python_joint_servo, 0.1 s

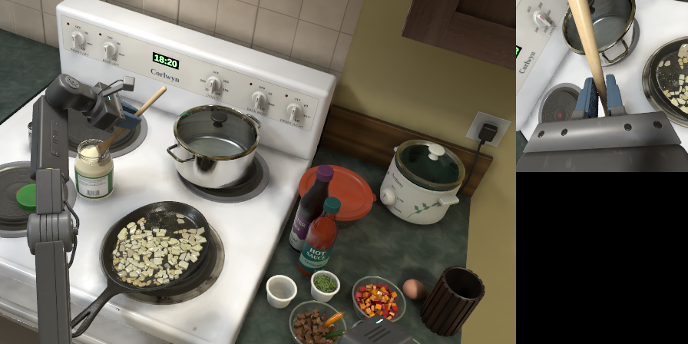R joints -27 42 44 -52 80 -90, 601 118 235, 55 -59 -59, -80 -57 -19, 16. Camera -393 -292 1060, 75 7 -66, 23 -96 16
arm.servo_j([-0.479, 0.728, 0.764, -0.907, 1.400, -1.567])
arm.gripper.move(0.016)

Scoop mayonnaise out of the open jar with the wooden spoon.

arm.servo_j([-0.426, 0.756, 0.641, -0.757, 1.415, -1.651])
arm.gripper.move(0.000)
